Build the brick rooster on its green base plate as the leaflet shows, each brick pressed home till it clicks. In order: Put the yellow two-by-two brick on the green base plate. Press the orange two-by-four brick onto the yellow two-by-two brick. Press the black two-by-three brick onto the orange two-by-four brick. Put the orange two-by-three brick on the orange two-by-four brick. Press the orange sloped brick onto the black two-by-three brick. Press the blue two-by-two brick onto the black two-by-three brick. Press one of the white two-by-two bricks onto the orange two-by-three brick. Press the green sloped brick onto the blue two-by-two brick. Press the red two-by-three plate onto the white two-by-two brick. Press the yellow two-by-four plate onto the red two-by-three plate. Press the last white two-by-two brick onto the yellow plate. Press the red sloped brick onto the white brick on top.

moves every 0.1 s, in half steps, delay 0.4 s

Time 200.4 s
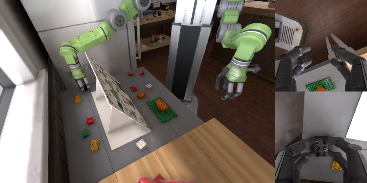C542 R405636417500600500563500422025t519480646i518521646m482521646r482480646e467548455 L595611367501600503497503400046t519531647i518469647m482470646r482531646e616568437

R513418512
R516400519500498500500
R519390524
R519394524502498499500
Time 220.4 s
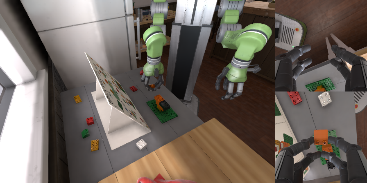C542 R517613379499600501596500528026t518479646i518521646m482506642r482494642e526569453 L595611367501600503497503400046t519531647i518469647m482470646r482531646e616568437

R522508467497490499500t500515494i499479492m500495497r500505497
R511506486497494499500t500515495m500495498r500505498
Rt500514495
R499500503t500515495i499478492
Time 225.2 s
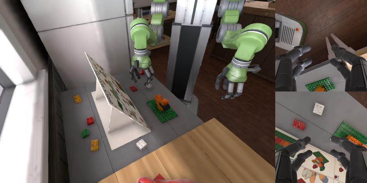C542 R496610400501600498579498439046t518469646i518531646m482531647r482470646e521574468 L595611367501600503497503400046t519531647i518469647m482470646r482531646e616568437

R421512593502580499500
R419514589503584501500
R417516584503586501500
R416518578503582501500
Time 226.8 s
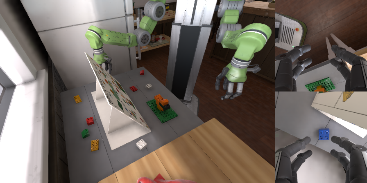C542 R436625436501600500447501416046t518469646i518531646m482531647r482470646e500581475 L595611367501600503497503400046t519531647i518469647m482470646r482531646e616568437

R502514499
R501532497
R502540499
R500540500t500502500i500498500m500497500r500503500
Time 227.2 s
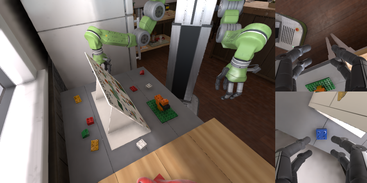C542 R436625435500600500447500415046t518469646i518531646m482531647r482470646e500581474 L595611367501600503497503400046t519531647i518469647m482470646r482531646e616568437

R501532502t500508500i500492500m500491500r500508500
R501520502t500512500i500488500m500488500r500512500
R503510501t500508500i500492500m500493500r500507500
Rt500507498i500489497m500488497r500512497
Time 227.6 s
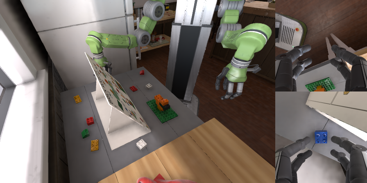C542 R436633435501600500447500415045t518469646i518530646m482530647r482470646e501582475 L595611367501600503497503400046t519531647i518469647m482470646r482531646e616568437

Rt500517493i500474489m500475489r500525489
Rt500527486i500461479m500463479r500536479
Rt500527486m500471482r500529483
Rt500528487i500462480m500479488r500521488
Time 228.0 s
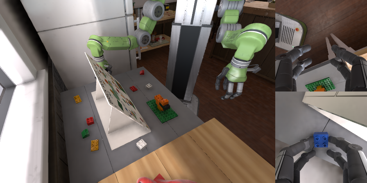C542 R436636435500600500447500415028t518478647i518522647m482519646r482481646e501582475 L595611367501600503497503400046t519531647i518469647m482470646r482531646e616568437

Rt500526489i500463481m500480489r500520490
R504496503t500525489i500463482m500481490r500519490
R504486503t500524490i500464483m500482490r500518491
R505472506t500523490i500466484m500483491r500516491
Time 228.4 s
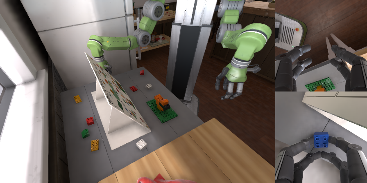C542 R436636435500600500447500415025t518480645i518521646m482505640r482495640e501582475 L595611367501600503497503400046t519531647i518469647m482470646r482531646e616568437

R513458518t500522491i500468485m500484492r500515492
R527452531t500521492i500469486m500486493r500514493
R547456537500492500500t500520492i500470487m500487493r500513494
R565464537502482499500i500471488m500487494r500512495
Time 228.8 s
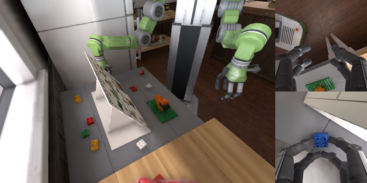C542 R437633435500600500447500415025t518480646i518521646m482505641r482495641e501582475 L595611367501600503497503400046t519531647i518469647m482470646r482531646e616568437

R580472518502464499500t500519493i500472489m500489495r500511495
R588476492502448499500t500518493i500473489r500510495
R590480466502434499500t500517494i500474490m500490495r500509495
R590482446501424497500t500516494i500476491m500492496r500508496
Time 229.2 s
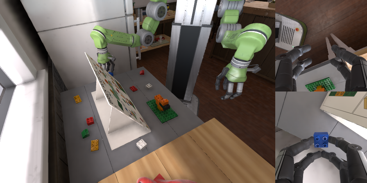C542 R448623443499600500455500411025t518480646i518521646m482505642r482495642e509584480 L595611367501600503497503400046t519531647i518469647m482470646r482531646e616568437

R588484430501420497500i500477491m500493496r500507496
R587484419499416498500t500515495i500478492m500493497r500506497
R584484413499418498500m500494497
R582482410499420498500
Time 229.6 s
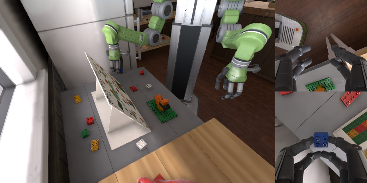C542 R464619436499600500497500400026t518479646i518521646m482506642r482494642e519584483 L595611367501600503497503400046t519531647i518469647m482470646r482531646e616568436

R580482409499422498500i500479492r500505497
R579482407499422498500
R576482406499424498500t500514495i500480493m500495498r500504498
R575480404499426498500
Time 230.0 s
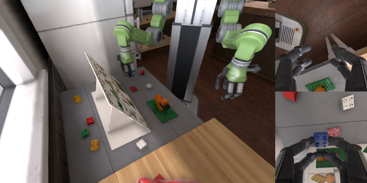C542 R482616417500600501554501416026t518479647i518521646m482506642r482494642e521580478 L595611367501600503497503400046t519531647i518469647m482470646r482531646e616568437

R573480404497426499500m500496498
R572478402497426499500
R572480402499428498500
R572482402499430498500
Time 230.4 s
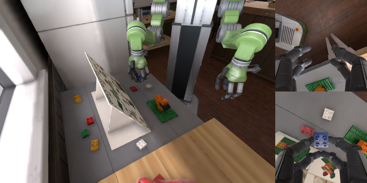C542 R501612395500600501593501464026t518479647i518521646m482506642r482494642e521575466 L595611367501600503497503400046t519531647i518469647m482470646r482531646e616568437

R573488404497436499500
R573496408497442499500
R564506421497456499500
R555514439496470497500
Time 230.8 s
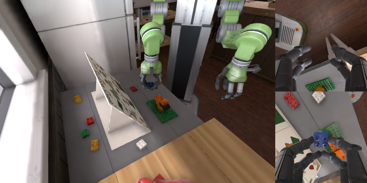C542 R516608373500600502599500516026t518479647i518521646m482506642r482494642e524568448 L595611367501600503497503400046t519531647i518469647m482470646r482531646e616568437

R540518460496484497500
R526518476
R513510489
R504502498
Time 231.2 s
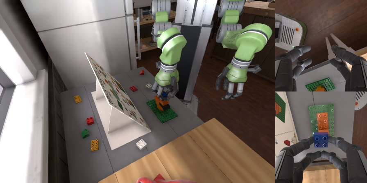C542 R529611358500600502590499544026t518479647i518521646m482506642r482494642e529561434 L595611367501600503497503400046t519531647i518469647m482470646r482531646e616568437

hold
hold
hold
hold
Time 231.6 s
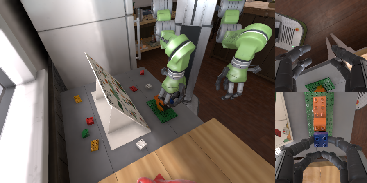C542 R532613355500600501589499545026t518479647i518521646m482506642r482494642e531559431 L595611367501600503497503400046t519531647i518469647m482470646r482531646e616568437

hold
R497498504
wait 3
R500506500499498503500
R499512498
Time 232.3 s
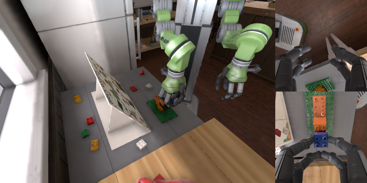C542 R531613355500600500589499545026t518479647i518521646m482506642r482494642e531560432 L595611367501600503497503400046t519531647i518469647m482470646r482531646e616568437

R500516500
R499514503
R500512504
R498510505
R498508505
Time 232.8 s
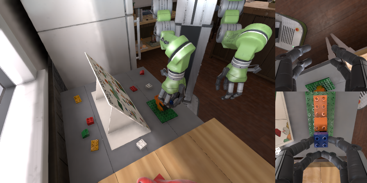C542 R531615355499600500589501546026t518479647i518521646m482506642r482494642e531560431 L595611367501600503497503400046t519531647i518469647m482470646r482531646e616568437

R497506504
R499506503
R499504503
R499502503
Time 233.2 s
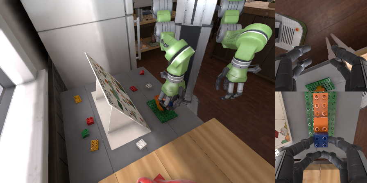C542 R531618355499600500589501546026t518479647i518521646m482506642r482494642e531561432 L595611367501600503497503400046t519531647i518469647m482470646r482531646e616568437

hold
hold
R500504504498500501500
R498508505
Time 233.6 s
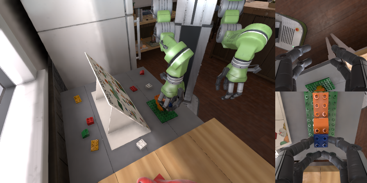C542 R531619355499600500589501546026t518479647i518521646m482506642r482494642e531561432 L595611367501600503497503400046t519531647i518469647m482470646r482531646e616568437

R498508505498502501500
R498508505
R498506505
R498506505
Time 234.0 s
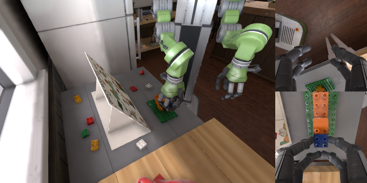C542 R531619355499600499589501546026t518479647i518521646m482506642r482494642e531562433 L595611367501600503497503400046t519531647i518469647m482470646r482531646e616568437

hold
hold
R499502503t500507498i500490497m500497499r500502499
R499500503t500499500i500499500m500499500r500501500
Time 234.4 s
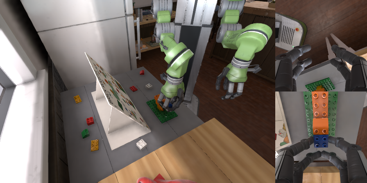C542 R531620355499600499589502545026t518479646i518521646m482506642r482494642e531562433 L595611367501600503497503400046t519531647i518469647m482470646r482531646e616568437

R499500503i500501500m500501500r500499500
Rt500499500i500501500m500502500r500498500
R499498503t500498500i500502500m500503500r500498500
R499494503t500497500i500502500m500503500r500497500
R498486501t500491500i500508500m500515503r500485503
R499476503i500508500m500518504r500482504
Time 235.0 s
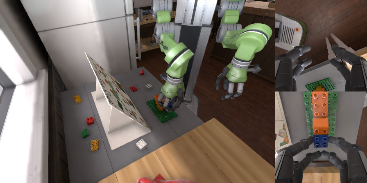C542 R531620355499600499589502545030t518478647i518523647m482507642r482492642e531562433 L595611367501600503497503400046t519531647i518469647m482470646r482531646e616568437

R498464505t500495500i500505500m500517503r500483503
R491458513t500499500m500511502r500489502 L497498504
R468468538 L480500514500506500500
R444482566 L460504527498512501500
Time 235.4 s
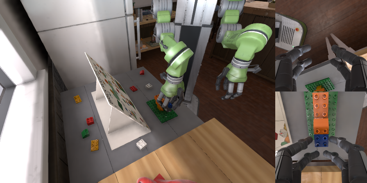C542 R531617355499600499589502545043t518470647i518529647m482519645r482481644e531562433 L595611367501600503497503400046t519531647i518469647m482470646r482531646e616568437

R429492582m500502500r500498500 L439508539498516501500
R422494590r500499500 L421510548500520500500
R421494593 L410512556500526500500
R422494590 L404512559498528501500
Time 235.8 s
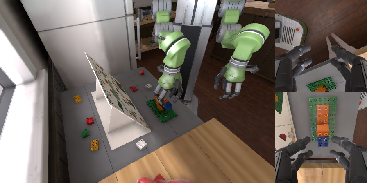C542 R524611363499600498589502545046t518469647i518531647m482529647r482471646e528565439 L591612369501600503493503400046t519531647i518469647m482470646r482531646e615569438

R422496590 L402514560499528503500
R422496590 L401514561501528502500
R422496590 L401514561501528502500
R422494590504498498500 L402512558499526503500
